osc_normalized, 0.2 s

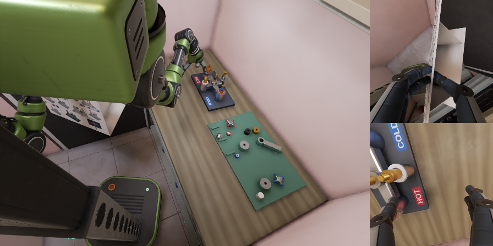R 667 -389 969, 0 0 -100, -23 97 0, 126, tips 0 -75 145, 12 74 147, -12 74 147. L 405 224 1072, -4 28 -96, 94 -32 -13, 0, tips 0 7 144, 12 -6 146, -12 -7 146. Base. Camera -175 -321 1671, 56 -4 -82, 5 -100 8

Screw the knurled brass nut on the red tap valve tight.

[0.133, -0.013, 0.000, 0.000, 0.000, 0.000, -1.00, 0.000, 0.000, 0.000, 0.000, 0.000, 0.000, 0.000, 0.000, 0.000, 0.002, 0.001, -0.001, 0.000, 0.000, 0.000, 1.00, 0.000, 0.000, 0.000, 0.000, 0.000, 0.000, 0.000, 0.000, 0.000, 0.000, 0.000, 0.000]
